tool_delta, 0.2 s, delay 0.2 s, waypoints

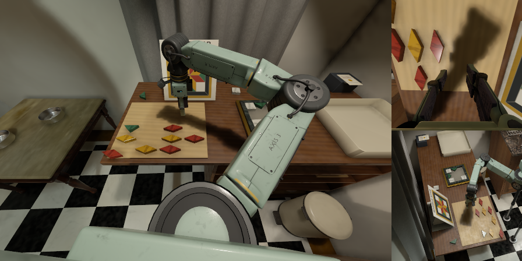R -59 407 447, 1 100 0, -3 0 100, 43. Base. Camera 1303, 0 79 61, 100 0 0

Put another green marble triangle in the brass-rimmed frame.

R599479499500501498500
